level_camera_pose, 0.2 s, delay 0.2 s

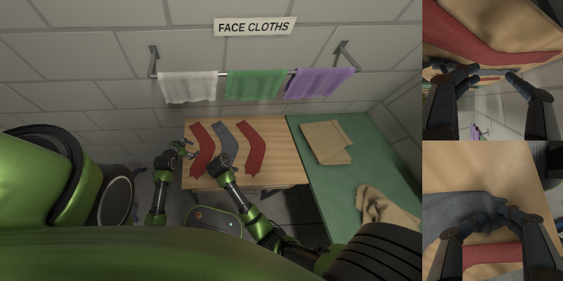R 58 819 282, 0 100 0, -43 0 -90, 17, tips 0 -18 145, 12 15 146, -12 16 146. L -98 754 385, 57 72 39, -44 -13 89, 44, tips 0 31 145, 12 -30 146, -12 -30 146. Base. Head 14 60. Camera 1638, 0 87 50, 100 0 0
R515705320500600500457500410017t500500500i500500500m500500500 L475689346557572539456487589044t500500500i500500500m500500500 B500500500 E500500

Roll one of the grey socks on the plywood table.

R515706322500600500457500410005t500506500i500493500m500494500 Lt500501500i500500501
